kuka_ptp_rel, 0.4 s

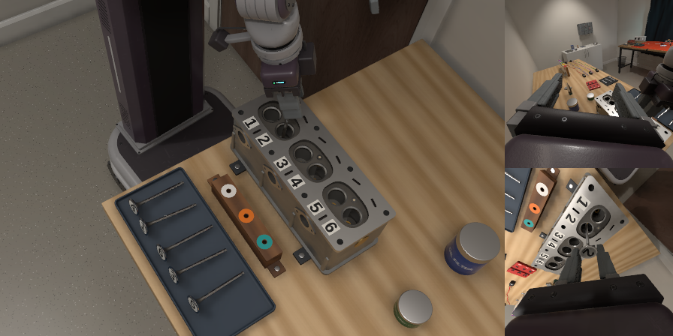R joints -17 4 69 91 76 8 -105, 373 -64 190, 19 20 -96, -72 69 0, 31. L joints 11 18 57 122 -46 -98 149, 407 97 354, 83 -56 -7, -55 -77 -32, 94. Torso joints 839. Camera 726 -488 927, -35 35 -87, 62 78 7

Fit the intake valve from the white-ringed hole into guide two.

R: PTP_REL {A1 0.03, A2 0.04, A3 1.88, A4 -1.87, A5 0.34, A6 0.01, A7 -0.37}
R: GRIP(0.0)
L: PTP_REL {A1 -0.08, A2 0.00, A3 -0.02, A4 0.00, A5 0.08, A6 0.01, A7 0.03}
